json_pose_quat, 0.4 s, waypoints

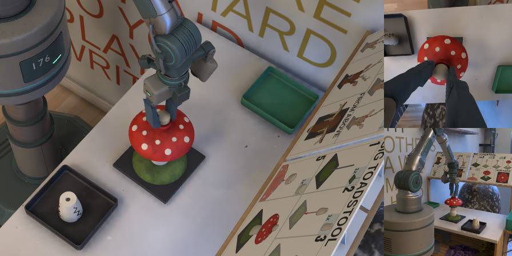R 558 26 213, -1 0 -100, 24 97 0, 30. Camera 997 -574 1317, -29 46 -84, 77 63 8
{"arm": {"position": [0.558, 0.026, 0.213], "rotation": [0.006, -0.123, -0.992, 0.001], "gripper": 0.030}}

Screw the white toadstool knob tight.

{"arm": {"position": [0.569, 0.016, 0.213], "rotation": [0.002, -0.577, -0.817, 0.000], "gripper": 0.019}}
